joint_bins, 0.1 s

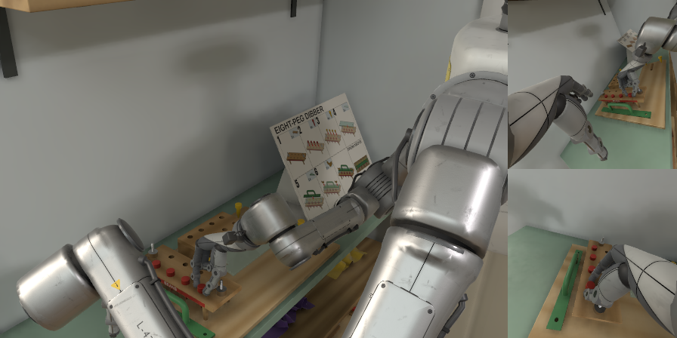R joints 28 10 -69 98 -11 -84 106, 530 88 80, 12 33 -94, 94 -35 0, 8, tips 16 34 134, 17 67 135, 7 49 68, -12 46 60. L joints 4 45 3 118 85 -69 -31, 533 312 219, 12 -34 -93, -55 76 -34, 104, tips 9 10 133, 25 -112 135, 7 -113 135, -11 -113 131. Torso joints 901. Camera 44 778 759, 42 -79 -44, -88 -48 2

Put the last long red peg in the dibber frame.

129 128 129 130 129 125 127 21 128 127 128 128 128 128 128 128 128 128 128 128 128 128 128 128 128 128 128 255 128 128 128 128 128 128 128 128 128 128 128 128 128
